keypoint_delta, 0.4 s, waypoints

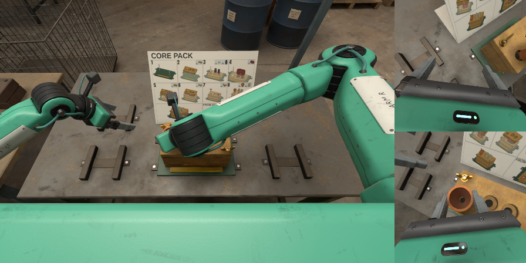R -82 481 299, -34 80 50, 83 1 55, 54. L -262 498 381, 40 82 41, 72 0 -70, 110. Base. Head 0 57. Camera 672, 0 84 54, 100 0 0

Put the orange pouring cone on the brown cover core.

R500514501505501503495501497 L499500500 B500500500 E500500
